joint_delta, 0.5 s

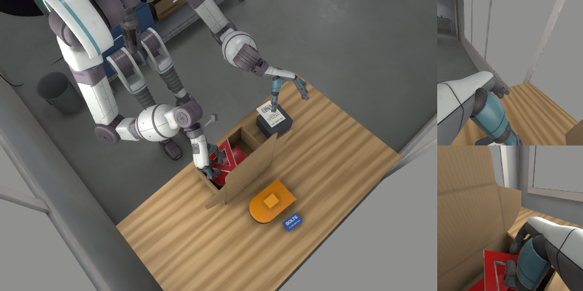R joints 27 17 -28 126 -19 -94 96, 634 -121 129, 49 30 -82, 52 -86 0, 9, tips 24 36 134, 26 75 136, 9 55 79. L joints 23 23 -13 132 -14 -90 101, 642 262 193, 67 -25 -70, -35 -94 0, 119, tips 21 14 152, 30 -128 154, 5 -129 155. Torso joints 517. Base. Camera 961 -348 1287, -32 23 -92, 68 73 -5

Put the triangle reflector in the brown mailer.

R514463466467454491519491t502507497i501492497m500501499 L500500501501501501500500t500500500i500499500m500500500 B500500500
